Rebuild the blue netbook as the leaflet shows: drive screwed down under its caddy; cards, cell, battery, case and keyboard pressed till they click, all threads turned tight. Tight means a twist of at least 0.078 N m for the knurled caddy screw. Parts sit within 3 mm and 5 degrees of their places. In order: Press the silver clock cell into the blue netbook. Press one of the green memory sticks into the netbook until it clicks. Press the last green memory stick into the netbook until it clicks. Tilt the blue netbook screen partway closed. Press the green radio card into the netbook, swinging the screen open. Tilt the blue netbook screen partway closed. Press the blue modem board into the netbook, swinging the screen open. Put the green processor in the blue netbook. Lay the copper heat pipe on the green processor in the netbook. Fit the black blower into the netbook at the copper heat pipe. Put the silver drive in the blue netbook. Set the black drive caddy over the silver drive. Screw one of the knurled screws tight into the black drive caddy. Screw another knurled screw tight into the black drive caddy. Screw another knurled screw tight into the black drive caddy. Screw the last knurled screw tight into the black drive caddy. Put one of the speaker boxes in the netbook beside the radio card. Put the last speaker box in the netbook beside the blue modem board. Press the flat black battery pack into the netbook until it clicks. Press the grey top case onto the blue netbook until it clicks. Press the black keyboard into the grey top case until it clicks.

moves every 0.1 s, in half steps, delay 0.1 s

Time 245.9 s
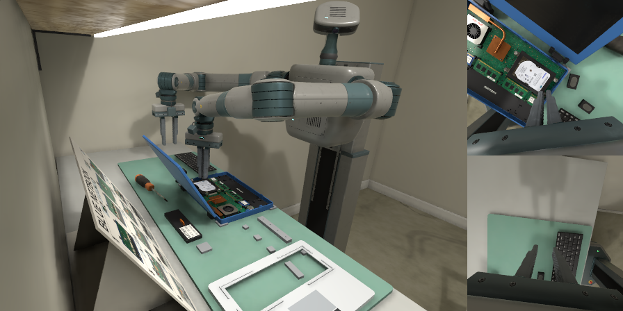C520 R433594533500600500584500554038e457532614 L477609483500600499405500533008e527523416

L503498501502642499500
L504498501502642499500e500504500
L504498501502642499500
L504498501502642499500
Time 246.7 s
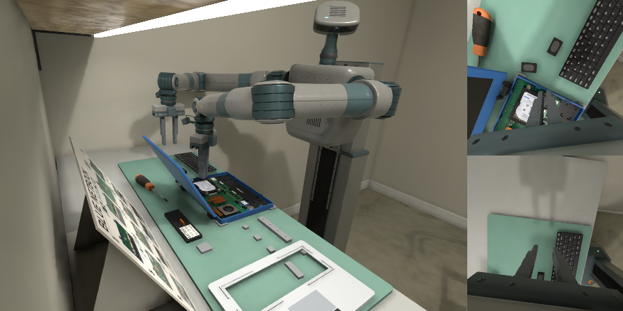C520 R433594533500600500584500554038e457532614 L477609483500600500545500589008e527524416

L504498499500566500500
hold
L504498499
hold
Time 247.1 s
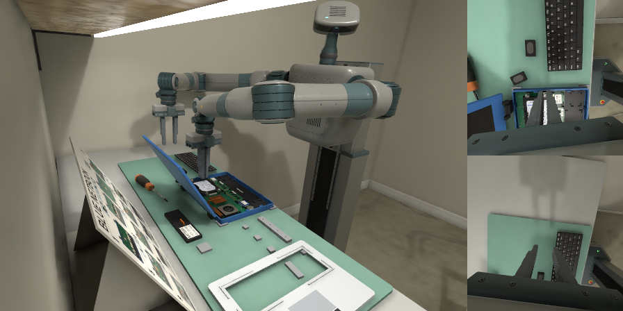C520 R433594533500600500584500554038e457532614 L477609483500600500576500565008e527524416

L504498499500500500510
L504496499500472500505
L503494497500426500500e499496503
L502494499500384500500
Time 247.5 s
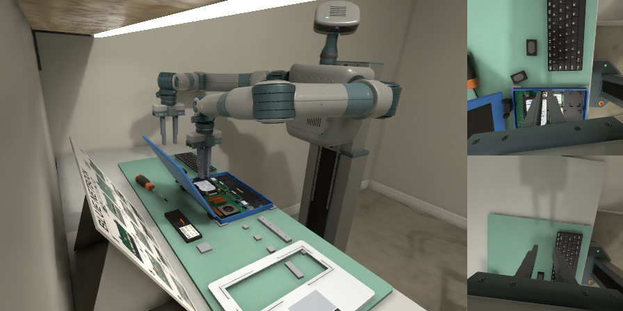C520 R434594533500600500584500554038e457532614 L477609483500600500570500571013e527524416

L502494499500364500500
L503496501500360500500e499498503
L502498499500360500500
L502498499500360500500
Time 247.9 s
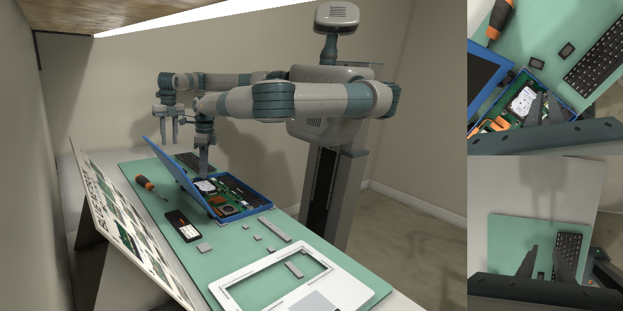C520 R433594533500600500584500554038e457532614 L477608483500600500499500600013e527524416

L502498499500360500500e499500503
L502498499500358500500
L502498499500358500500
L504498501500358500500e499496503
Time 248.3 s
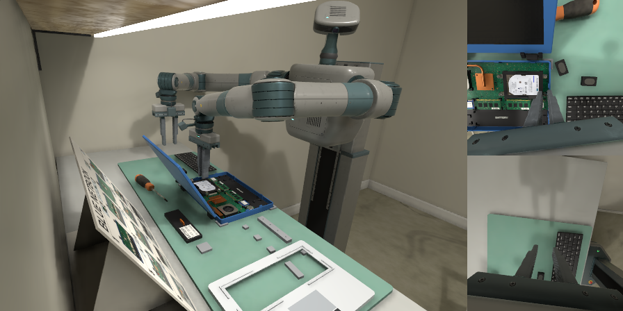C520 R433594533500600500584500554038e457532614 L477608483500600500424500565013e527523416

L504498501500360500500
L504496499500360500500
L503498501500360500500
L502498499500358500500e499498503
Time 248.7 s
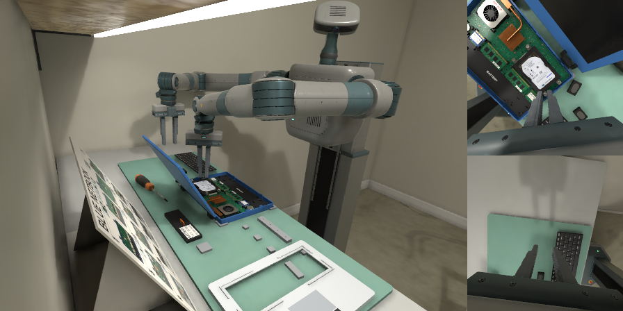C520 R433594533500600500584500554038e457532614 L477608483500600500401500487013e527523416

L502498499500358500500
L502498499500358500500
L504498501500360500500e499498503
L504498501500360500500
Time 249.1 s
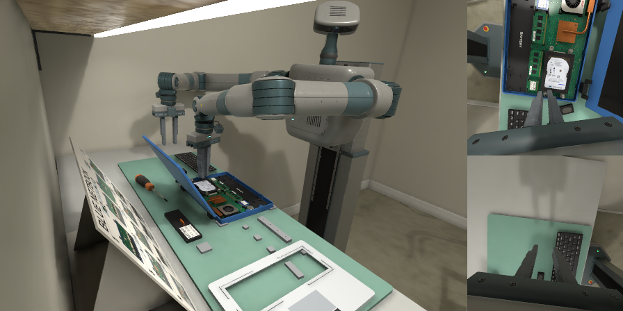C520 R433594533500600500584500554038e457532614 L477608483500600500445500417013e527522416

L502498499500360500500e498494505
L502498499500358500500
L502498499500358500500
L504498499500358500500e499496503
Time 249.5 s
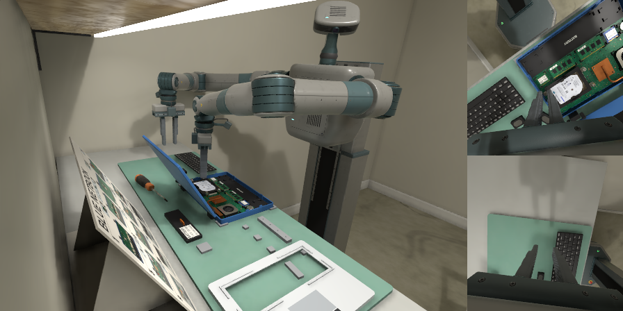C520 R433594533500600500584500554038e457532614 L477608483500600500526500403013e527521417

L504498499500360500500
L502500499500360500500
L503504501500360500500e498500505
L502504499501358502500
